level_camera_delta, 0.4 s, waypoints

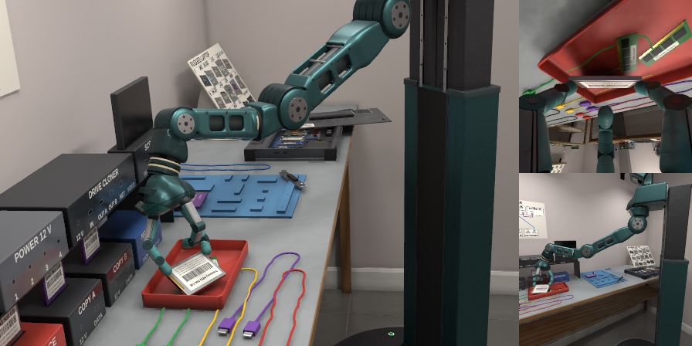R -152 525 1140, 38 87 -32, 89 -25 37, 65, tips 0 -57 153, 50 29 153, 7 -4 122. Base. Camera 602, -2 31 95, 100 6 0

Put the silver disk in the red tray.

R496522504506500507485t500540490i449476482m500500500 B500500500
